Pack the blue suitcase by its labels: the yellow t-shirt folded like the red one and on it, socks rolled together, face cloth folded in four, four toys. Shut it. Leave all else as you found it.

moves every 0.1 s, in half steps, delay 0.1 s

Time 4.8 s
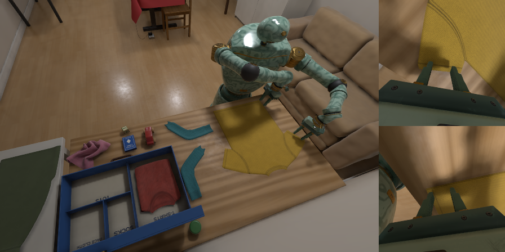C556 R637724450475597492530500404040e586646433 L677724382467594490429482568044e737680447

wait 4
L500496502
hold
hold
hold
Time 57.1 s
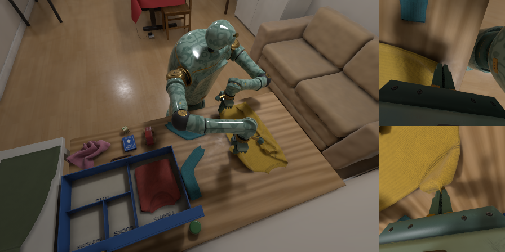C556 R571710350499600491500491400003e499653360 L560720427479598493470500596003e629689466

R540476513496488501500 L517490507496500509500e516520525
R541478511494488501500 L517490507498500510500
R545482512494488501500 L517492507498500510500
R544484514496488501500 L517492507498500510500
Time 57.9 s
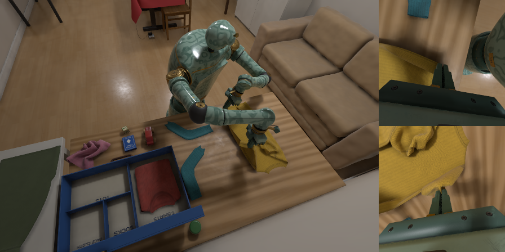C556 R590703356497599484517485403003e518647366 L568717430465593489470501596003e636696478

R544500514496488501500 L517500507498500510500
R545502512496488501500 L517500507496500509500
R545504512495488503500 L517502507496500511500
R546504514493488503500 L519502508498500512500
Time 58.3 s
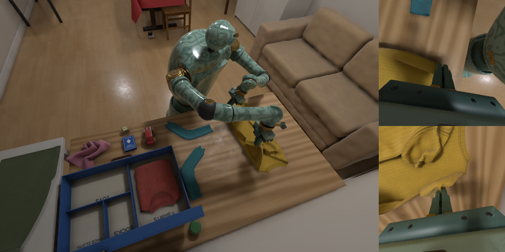C556 R599703358498598481526483405003e527647371 L572717431459590487470501596003e639700484

R546506514493488503500 L519504508498500510500e502526533
R544508514495488503500 L517504507498500510500
R542514514495488503500 L515506507496500511500
R541518511494488501500 L517508507496500511500
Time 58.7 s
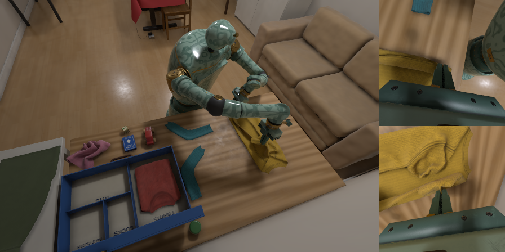C556 R609705361496597478534480408003e538648377 L576718432451586485471500596003e639705491

R531516510496490501500 L513506504499500508500
R519508506498492502500 L508504503499500504500
R509504504 L502502502500500502500
hold
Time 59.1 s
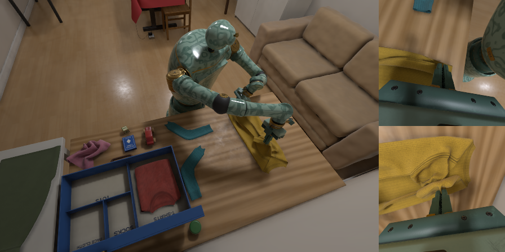C556 R615708363497597475540479411003e545651383 L579719433447583483470500596003e639709497

hold
hold
hold
hold
hold
L498498502
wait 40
R494492499 L498496500
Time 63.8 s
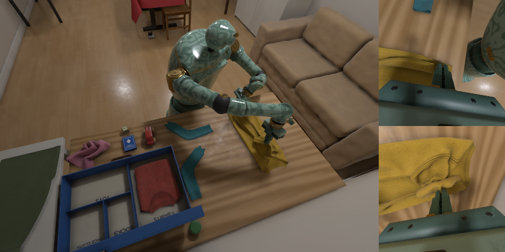C556 R615708363497597475540478411003e545652383 L578719433447583483470500596003e639709497

R489484496 L496494499
R481476494500502500500 L492492501500502498500
R477474494 L490492500
R475474491500502498500 L488492498500500498500
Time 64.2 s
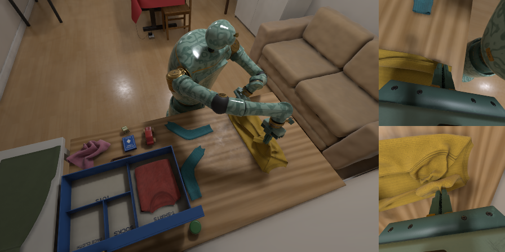C556 R613705362497597475540478411003e543650381 L578718433447583484471500596003e639708496

R473476491 L488492498503498496500
R469476490 L486492498
R467480492502502500500 L486492498500500498500
R467482492 L484494497500502498500
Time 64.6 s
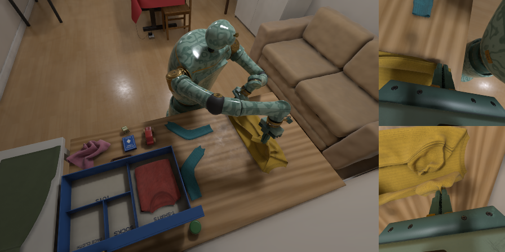C556 R608701360497597475539478411003e537646377 L575717433449585484470500595003e639706493

R467484490 L484494497501500496500
R465488490500502500500 L482496497501500496500
R467488492 L482496497
R473492493 L487496496500500498500
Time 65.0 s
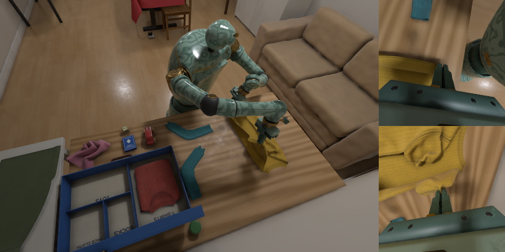C556 R600697358497597476537478410003e530643374 L572716432451586485471500596003e639704489

R481496494 L491496496
R490498498 L494498499
hold
hold
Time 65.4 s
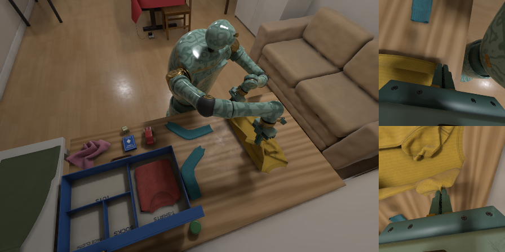C556 R597697357497597476537479410003e526642372 L570716431452586485471500596003e638703487

hold
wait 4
R491498496 L494500501
R481498492 L490500500500500498500
R470498488502502498500 L484500499
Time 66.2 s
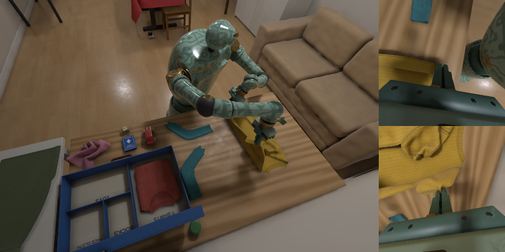C556 R596697356497597476537479410003e525642371 L569716431452586485471500596003e638704487

R468498486 L482500497e488506486
R493498495500498502500 L494500501500500502500
R521500506497494504500 L509500506499500506500
R538502513497492504500 L517500507499500508500
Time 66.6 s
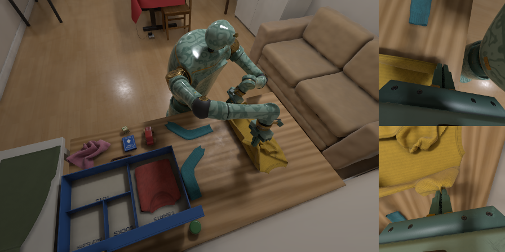C556 R592697354497597477537479409003e521642369 L567716430452586485471500596003e636704485

R540502513498494502500 L515500507499500506500
R538502513498494500500 L515500507499500504500
R538504513496494499500 L517500507499500504500
R538508513496494501500 L517502507499500506500
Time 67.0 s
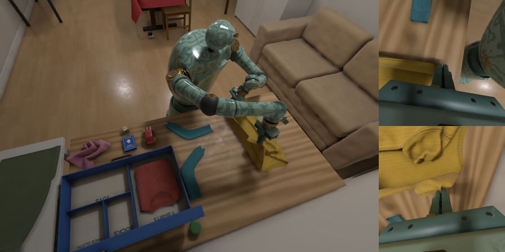C556 R601697357497597475542478412003e529643374 L571716432448584484471500596003e638706490

R536512513498494502500 L515504507499500506500
R534516512498494502500 L515506507499500506500
R533518510498494502500 L515506507499500506500
R532522512498492502500 L513508506499500508500
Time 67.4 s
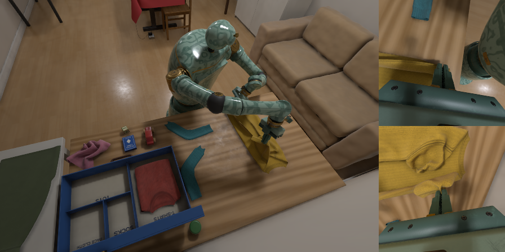C556 R608700359496596473545478414003e538645378 L574717433445582483471500596003e639709495

R532522512496492501500 L511508504497500508500
R528524511496494501500 L511508506497500508500
R526528511498494502500 L511510506499500506500
R525530509498492502500 L509510506499500506500
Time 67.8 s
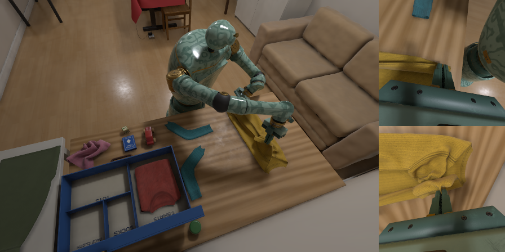C556 R615706362496596471550477417003e545649383 L578719434440578482471500596003e638712500

R523532508498492502500 L508510503499500508500
R521532508496494501500 L508510503499498508500e488522520
R517534507495494503500 L507514505499500506500
R515536507497492504500 L508514503497500506500
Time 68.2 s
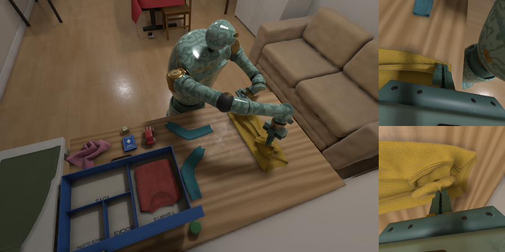C556 R620713363496595469554476419003e550654388 L579722435436574480470499595003e637716504

R511536506498492502500 L506514503497500506500
R507530505498494502500 L504510503499500506500
R504520503498496502500 L502506502
hold
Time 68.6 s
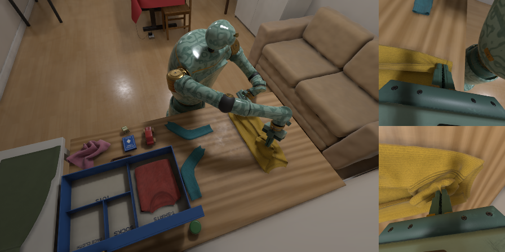C556 R622720364496594467558476423003e553659391 L581724435433571480471500596003e635719508

L500502500
hold
hold
hold
R496490499500500498500 L496496499
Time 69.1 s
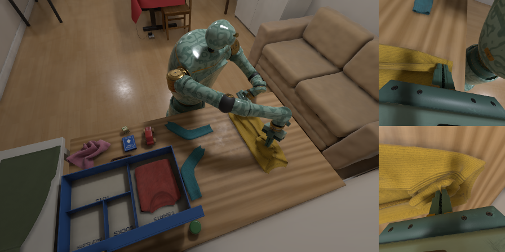C556 R623721364496594467559476423003e554660391 L581725435433571480471499596003e635719508

R492480497500504498500 L494492499500500498500
R485468493502506498500 L492488499501500494500
R481462494505508497500 L492486499501500494500
R479460494505508497500 L491484496501500494500
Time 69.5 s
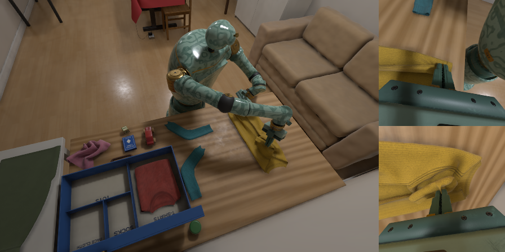C556 R621716363496595468556476421003e552658389 L580723435435573480471500596003e635718507

R477462492503508496500 L491484496501500494500
R475462489503508496500 L491486496501500494500
R472464489503508496500 L489486496501500494500
R469468490505510497500 L487488496501500492500
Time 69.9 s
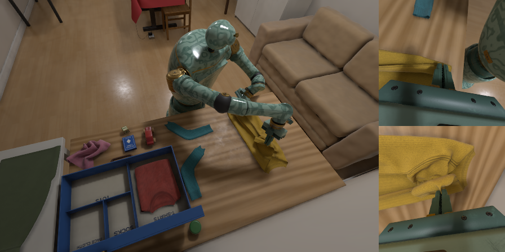C556 R617709362497595470551476417003e546652384 L578720434437575480470500595003e637715503

R467470490505510497500 L485490495503500492500
R464474487505510497500 L485490495503500492500
R462478487503510496500 L483492495501500494500
R460484487502508498500e460494472 L483492495501500494500
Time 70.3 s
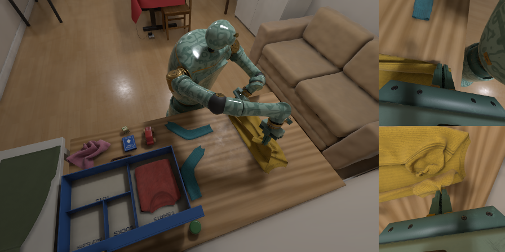C556 R609703359497596474544477413003e539647379 L575718433442579482470500595003e638711497

R460484487502506498500 L481494494501500494500
R458486486504508499500 L481494494501500494500
R458486486502508498500 L481494494501500494500
R458488486502506498500 L481494494501500494500
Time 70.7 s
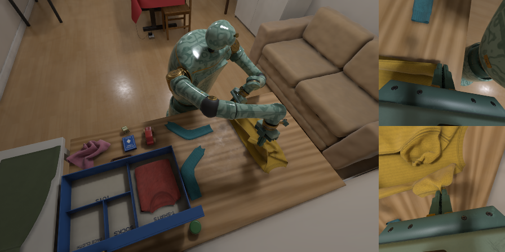C556 R600700356498597476538478410003e530645373 L571717431445582483470500595003e637709492

R458490486502506498500 L481496494501500494500
R458490486504508499500 L483496495503500494500
R461490489504510499500 L485496495503500494500e490492476
R477494494 L490496498
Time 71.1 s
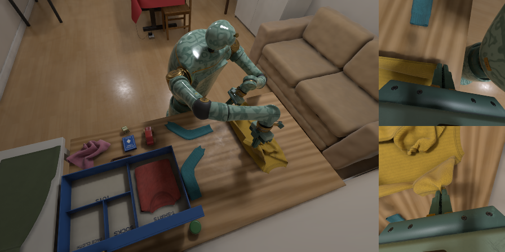C556 R592698353498597478534480408003e522644369 L567716430449585484470500595003e636706487

R498498500 L498498502
R519504508498498502500 L511500504499500504500
R534508512498496502500 L517502505499500506500
R540510513498494502500 L519504508497500508500
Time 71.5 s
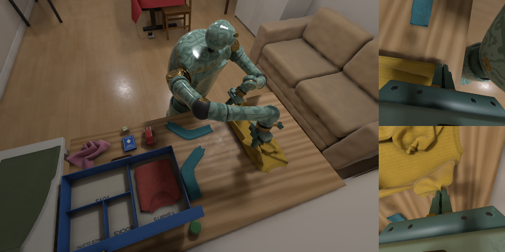C556 R592698353497597478533480408003e521643369 L568716430448584484470500595003e636706486

R540512513498492502500 L519504508497500508500
R538516513496492501500 L519506508499500508500
R536520513496492501500 L517506505499500508500
R533526510496490501500 L515508505496500509500
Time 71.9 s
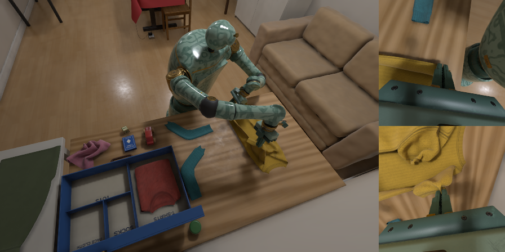C556 R600701355497597476537479410003e529645373 L572717431444581483470500595003e637710492

R531528510496490501500 L513510506496500511500
R527532509498494502500 L511512506498500510500
R523536508497496504500 L509512504498500510500
R519538508499498506500 L508512503499500508500
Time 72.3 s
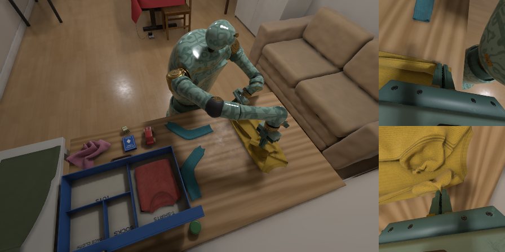C556 R607708357497596474543478413003e536649376 L575720432438576481470500595003e636714499

R517538507501500506500 L508512503499500508500
R515538507501502506500 L506512503497500506500
R511538504501502506500 L504512503497500506500
R508532503 L504508503499500506500
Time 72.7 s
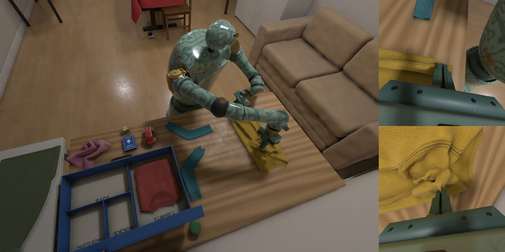C556 R611715358492596474544480413003e543655380 L577722433434573479470500595003e635718503

R504520503500502502500 L502506500
R502510502
hold
hold
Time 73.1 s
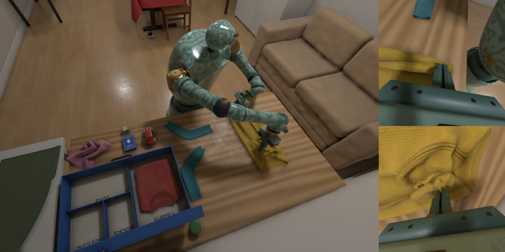C556 R612721359490596474543481412003e546658383 L577724433432571479470500595003e634719505

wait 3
R498498500
hold
hold
R500498500
hold
R500498502500500500510 L500500502500500500510
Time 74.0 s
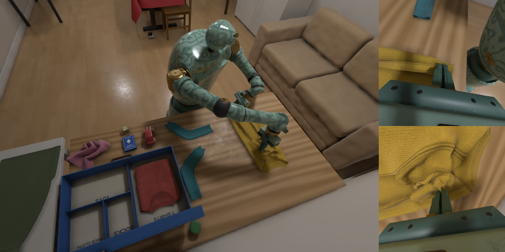C556 R612721359490596474543481412003e546659383 L577724433433571479470500595003e634719505

R500498502500500500506 L500500502500500500506
hold
R498498500500500500497
hold
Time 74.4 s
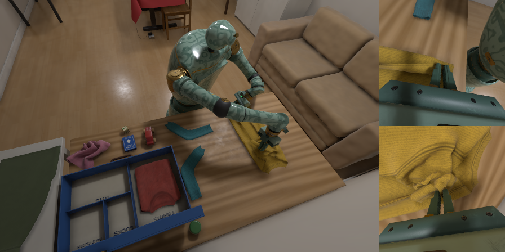C556 R612721359490596474543481412003e547659383 L577724433432571479470500595008e634719505

R498498500500500500505 L498498500
R500498502
hold
hold
hold
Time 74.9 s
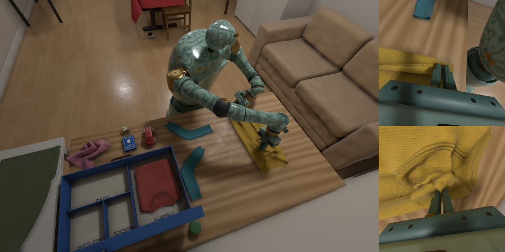C556 R612721359490596474543481412007e546658383 L577724433432571479470500595008e634719505

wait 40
R498498500500500500514 L500500502500500500513
hold
hold
hold
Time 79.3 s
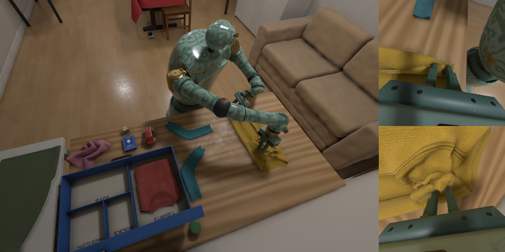C556 R612720359490596474543481412021e546658383 L577724433432571479470500595021e634719505

R502498502500500500511 L500498500500500500512
R508494503 L506492501
R513486506 L513484504e506492501
R513470508 L517474507502500490500
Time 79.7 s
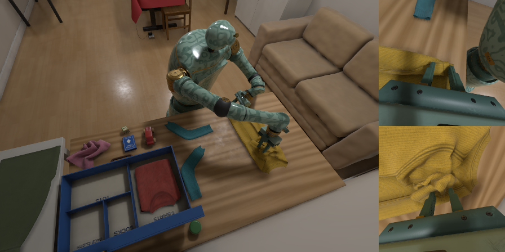C556 R613720359489596475543482412032e547659384 L578723433432571479470500595033e634719505

R508456510 L519466508504500480500
R499452514 L513464504507500473500
R494454521500500500503 L509468504509500471500
R490462521 L506476503506500477500
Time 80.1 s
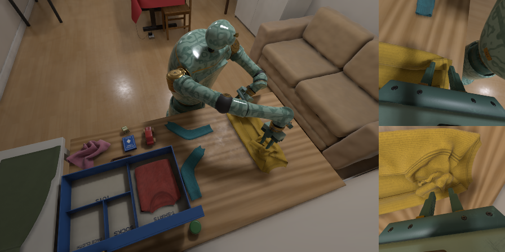C556 R614711361490596474544481412033e549654386 L581716434443581482470500595033e640710501

R491474517 L502486500505500483500
R494488509 L500494500
hold
R500498502
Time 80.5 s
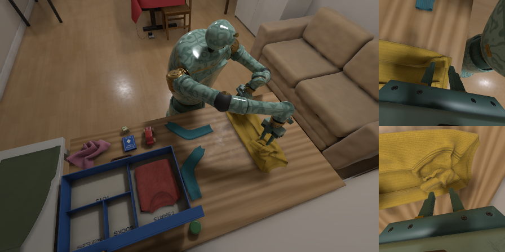C556 R613707364490596474544481412035e547650385 L582714434452587485470500595033e643701496

hold
hold
B501503497
B504508491
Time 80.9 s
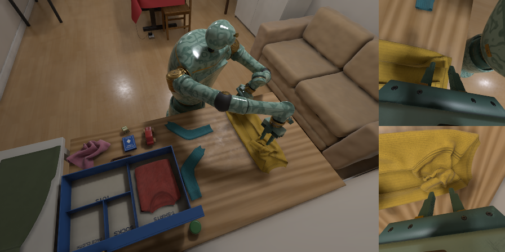C556 R613707364489596474543481412035e547650385 L582714434452586485470500595033e643701496

B506513485
B509518479
B511524473
B513528468
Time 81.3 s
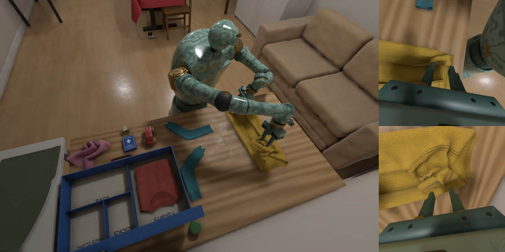C556 R612707361488596475539481410035e547650385 L585714433451586487475500597033e648701492

B515532464
B517535460
B519537457
B519539456
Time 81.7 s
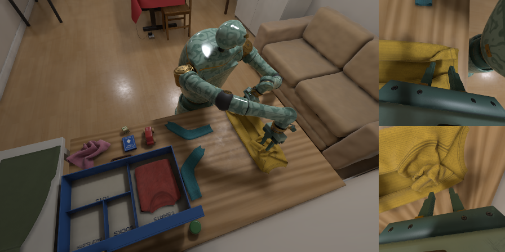C556 R611707356485596476529481406035e548650387 L592714430450586493486500599033e660701482

B519540455
L500498502 B520540455
B520539455
B518537457
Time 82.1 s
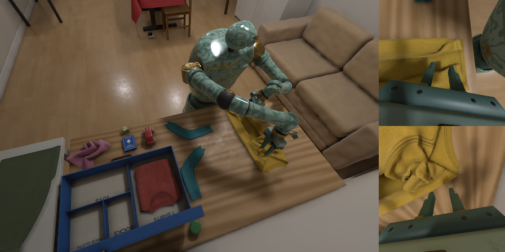C556 R608707349483596479516481403035e551650388 L599714425450586499499500600033e674701467

B517535461
B515532464
B513527468
B511523474
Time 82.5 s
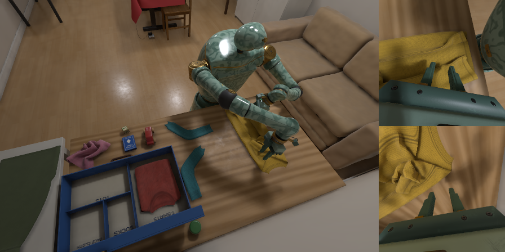C556 R606707344480596480506481402035e552650388 L604714420450586505509500600033e684701453

B509518480
B506513485
B503508492
hold
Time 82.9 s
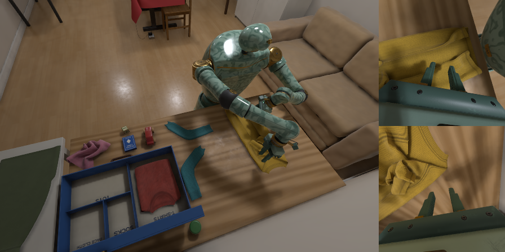C556 R603707340479596482500481402035e553650389 L607714417450586508516500599033e689701445

hold
hold
R500498500501496496500 L516494489498496498500
R500498498503492492497 L537488476499490496500
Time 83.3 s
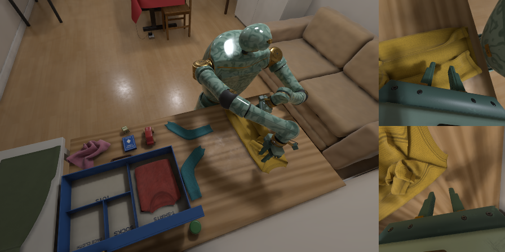C556 R603707340479596482499481402035e554650389 L607714417450586508516500599033e689701444

R499500496504488489500 L555482463497484491500
R499502494506486487500 L565482453496480489500
R499500494507484483500 L571482446496476489500
R499500494507482483500 L569484443496476489500e521474508
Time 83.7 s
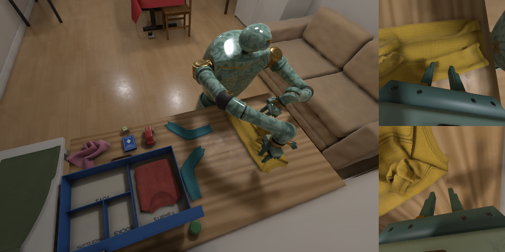C556 R603707339487598484506484401032e549650387 L618711410454589501506501600033e695695446

R501502494507482483500 L566486439496476487500e512478502
R501504492508480481500 L563488432496474487497
R501504492508480481500 L556492425494472487500
R499504492509480481500 L549494421494474487500
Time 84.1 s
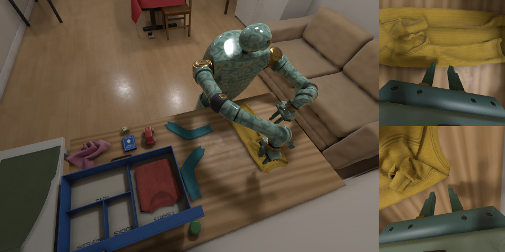C556 R604708338502599489518488402032e543653385 L633708397462592492488504599030e698690447

R501504492509484483500 L539496420496478487500
R502506490509488485500 L531500416498482487500
R505506493506494489500 L522502414501490492500e455492455
R507508495507498493500 L515506415503496494500
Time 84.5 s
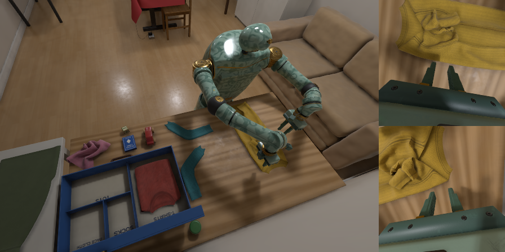C556 R604709336515599496528492404032e540656384 L642707379472595485472507596030e695685441

R509508496507498497500 L511510415505498495500
R509510496507500497500 L509514414503500494500
R509516494507500497500 L505518414503500496500
R509520494507500497500 L503524417505500497500
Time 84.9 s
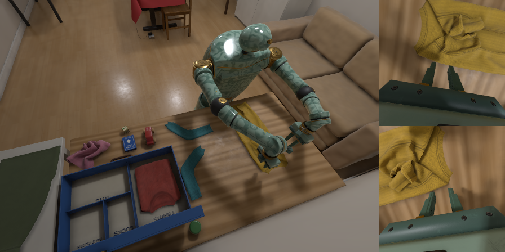C556 R606711334519598502529497404032e544659384 L646710359476596489471503596030e682682431

R511528496505500497500 L500534431505500495500
R511536496505500497500 L498540445503500494500
R509538496 L497542461
R507540497 L498540477
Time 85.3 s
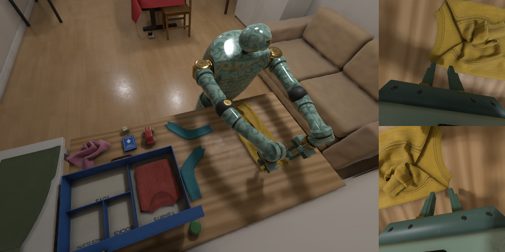C556 R609718333521597507530500405032e551664386 L646718345477597494471499596030e663675421

R504530499 L500530490
L499514496498500498500
hold
hold
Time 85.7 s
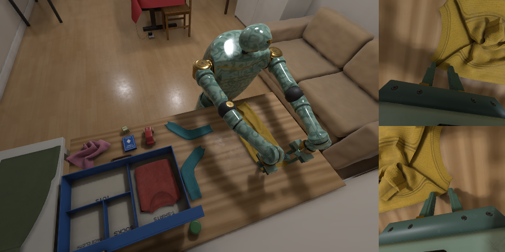C556 R610723332521597507530500405032e555667387 L646723343478597494471500596030e656673419

hold
R505512505 L494514501
R508524510 L490524500
R506520509 L492518501
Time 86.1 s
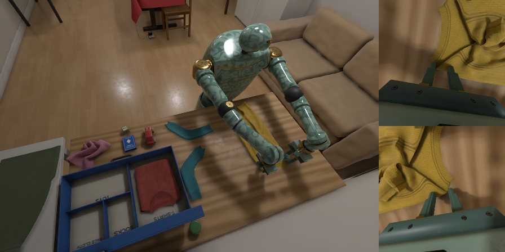C556 R610725333521597507530500405032e555668387 L646725343478597494471500596030e655673419

L496506501
R500496502500500498497
hold
hold
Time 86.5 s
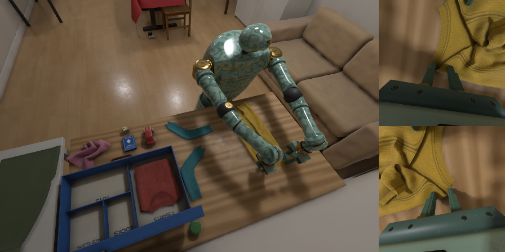C556 R611726334522597507530500405029e554669387 L645727343479597493471500596030e655675419

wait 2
R500500502
R502502502 L500502500
R502504502 L498504500
R502506500 L498504502
